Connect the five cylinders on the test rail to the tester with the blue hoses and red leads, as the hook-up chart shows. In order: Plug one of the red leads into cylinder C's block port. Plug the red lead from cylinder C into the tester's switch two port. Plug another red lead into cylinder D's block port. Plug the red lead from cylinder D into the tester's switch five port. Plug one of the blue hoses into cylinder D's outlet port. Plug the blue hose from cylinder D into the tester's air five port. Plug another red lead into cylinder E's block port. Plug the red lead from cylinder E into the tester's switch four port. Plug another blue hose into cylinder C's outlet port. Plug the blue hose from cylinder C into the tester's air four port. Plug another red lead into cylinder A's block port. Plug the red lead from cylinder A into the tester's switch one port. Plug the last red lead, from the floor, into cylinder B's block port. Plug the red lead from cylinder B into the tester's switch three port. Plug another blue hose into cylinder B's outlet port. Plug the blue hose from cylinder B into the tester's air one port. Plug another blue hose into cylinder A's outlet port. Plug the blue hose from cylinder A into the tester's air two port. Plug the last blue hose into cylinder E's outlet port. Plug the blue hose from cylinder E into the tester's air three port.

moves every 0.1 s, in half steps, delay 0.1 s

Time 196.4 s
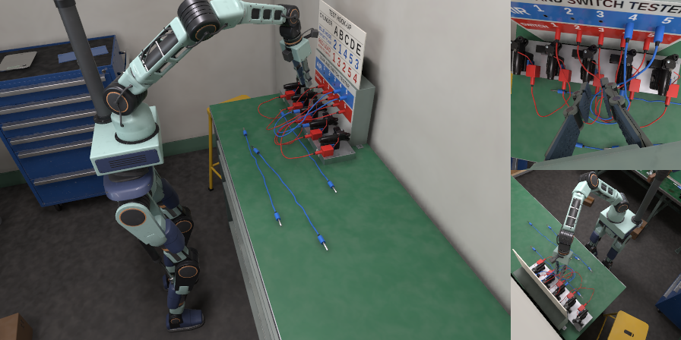C541 R535672578524595520566499425021e456587505

R420516452498444504500e476498421
R430544449498442504500
R437562449499444503500
R437572449500444504500
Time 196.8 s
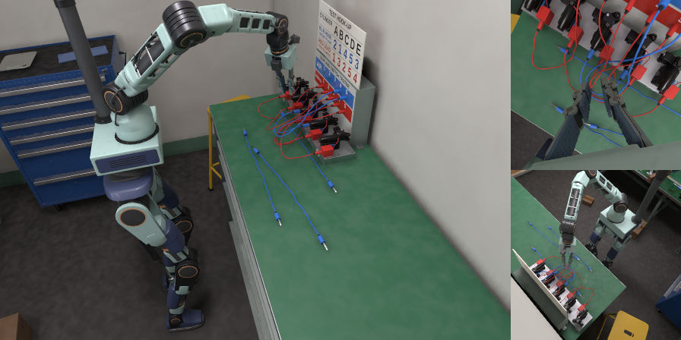C541 R520678568515596526589499454021e452586492

R437570449499444503500
R436570447499444503500
R439568448501446502500e501554434
R439568448500446500500e501556439
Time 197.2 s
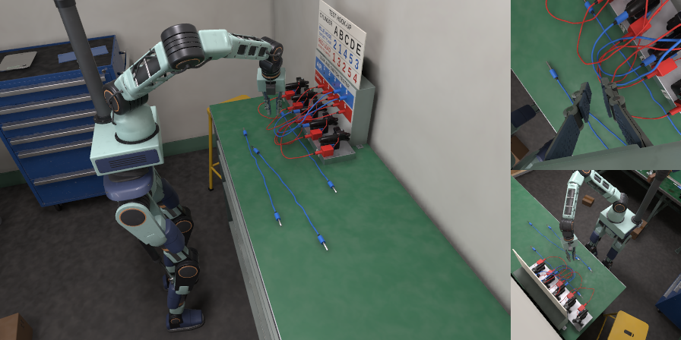C541 R506694557502596529600500495021e451595477

R439570448500446500500
R444568452498448501500
R448568456498454501500
R468556473498472501500
